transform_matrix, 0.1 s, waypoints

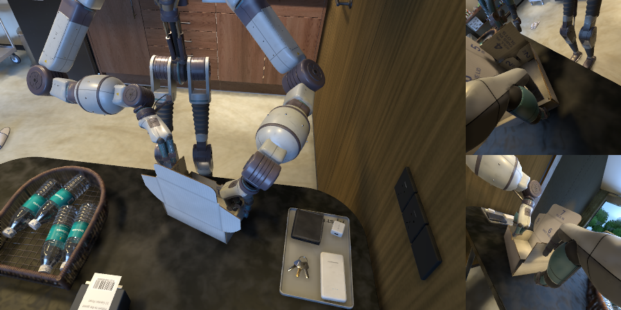R 499 74 122, 34 26 -90, 80 43 42, 29, tips 21 24 154, 22 92 155, 9 54 92. L 627 322 34, 9 22 -97, 34 91 23, 0, tips 20 -45 154, 25 -68 150, 9 -56 73. Base. Camera 1261 335 910, -72 -5 -70, -7 100 0
right matrix: -0.495 0.801 0.336 0.499 0.866 0.425 0.263 0.074 0.067 0.421 -0.905 0.122; gripper: 0.029; thumb: 0.021 0.024 0.154; index: 0.022 0.092 0.155; middle: 0.009 0.054 0.092
left matrix: -0.935 0.342 0.091 0.627 0.354 0.910 0.216 0.322 -0.008 0.235 -0.972 0.034; gripper: 0.000; thumb: 0.020 -0.045 0.154; index: 0.025 -0.068 0.150; middle: 0.009 -0.056 0.073
base: 0.000 0.000 0.000

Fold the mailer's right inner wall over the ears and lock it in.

right matrix: -0.612 0.723 0.319 0.518 0.790 0.552 0.266 0.102 0.016 0.415 -0.910 0.122; thumb: 0.021 0.023 0.154; index: 0.021 0.093 0.155
left matrix: -0.935 0.349 0.068 0.624 0.355 0.910 0.212 0.321 0.012 0.222 -0.975 0.017; gripper: 0.001; thumb: 0.025 -0.083 0.137; index: 0.028 -0.052 0.143; middle: 0.009 -0.056 0.079
base: 0.000 0.000 0.001
